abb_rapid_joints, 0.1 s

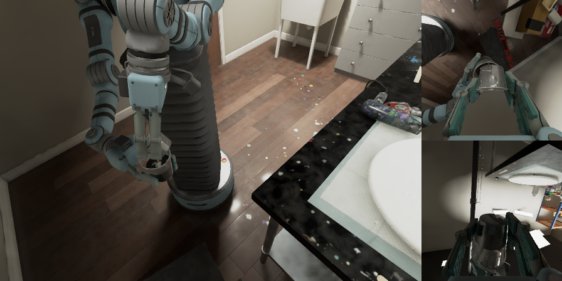R joints 50 -13 29 90 -53 -111, 602 112 232, 45 90 0, -89 44 -12, 54. L joints 82 -5 40 12 -107 -72, 601 122 334, 22 -22 -95, 97 16 18, 51. Torso joints 489. Camera 874 298 637, -66 -13 -74, -8 99 -11
T_ROB_R: MoveAbsJ [49.6,-13.1,28.5,90.2,-52.7,-110.9], vmax, fine, tool0;
T_ROB_R: g_MoveTo 54.1;
T_ROB_L: MoveAbsJ [81.7,-4.6,39.8,11.8,-107.4,-72.4], vmax, fine, tool0;
T_ROB_L: g_MoveTo 51.0;
Set_torso [489.1];

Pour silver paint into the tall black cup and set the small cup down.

T_ROB_R: MoveAbsJ [49.5,-13.1,28.8,90.1,-52.7,-110.8], vmax, fine, tool0;
T_ROB_R: g_MoveTo 51.9;
T_ROB_L: MoveAbsJ [79.9,-0.1,41.1,22.9,-106.6,-71.2], vmax, fine, tool0;
T_ROB_L: g_MoveTo 49.2;
